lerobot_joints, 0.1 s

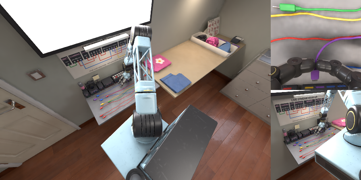R joints 44 61 13 95 -22 26 -93, 632 -381 32, 2 3 -100, 25 97 3, 0, tips 0 -14 157, 30 114 165, 0 9 159, -30 114 165. Torso joints 632. Base. Camera -10 151 994, 41 -42 -81, -72 -69 0
{"j1.pos": 44.3, "j2.pos": 60.7, "j3.pos": 13.4, "j4.pos": 95.3, "j5.pos": -21.9, "j6.pos": 26.4, "j7.pos": -93.5, "grip.pos": 0, "thumb_x.pos": 0.0, "thumb_y.pos": -13.7, "thumb_z.pos": 157.4, "index_x.pos": 30.3, "index_y.pos": 114.2, "index_z.pos": 165.1, "middle_x.pos": 0.0, "middle_y.pos": 9.2, "middle_z.pos": 159.1, "ring_x.pos": -30.3, "ring_y.pos": 114.4, "ring_z.pos": 164.8, "t1.pos": 632.1, "forward.pos": 0.0, "left.pos": 0.0, "turn_left.pos": 0.0}

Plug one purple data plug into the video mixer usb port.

{"j1.pos": 44.8, "j2.pos": 60.9, "j3.pos": 14.9, "j4.pos": 94.8, "j5.pos": -24.2, "j6.pos": 26.1, "j7.pos": -97.7, "grip.pos": 0, "thumb_x.pos": 0.0, "thumb_y.pos": -12.1, "thumb_z.pos": 156.1, "index_x.pos": 30.3, "index_y.pos": 114.8, "index_z.pos": 164.7, "middle_x.pos": 0.0, "middle_y.pos": 6.2, "middle_z.pos": 157.5, "ring_x.pos": -30.3, "ring_y.pos": 114.1, "ring_z.pos": 165.2, "t1.pos": 631.8, "forward.pos": 0.1, "left.pos": 0.0, "turn_left.pos": 0.0}
